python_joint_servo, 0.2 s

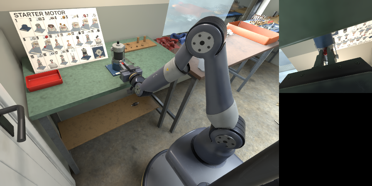R joints -28 39 106 -147 60 -18, 614 176 916, 100 0 1, 0 100 1, 13. Torso joints 351. Base. Camera 2 481 1353, 59 -43 -69, -51 -85 9
arm.servo_j([-0.488, 0.680, 1.848, -2.564, 1.044, -0.313])
arm.gripper.move(0.013)
torso.move(0.351)
base.move(0.000, 0.000, 0.000)

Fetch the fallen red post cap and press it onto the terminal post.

arm.servo_j([-0.486, 0.683, 1.844, -2.565, 1.042, -0.313])
arm.gripper.move(0.008)
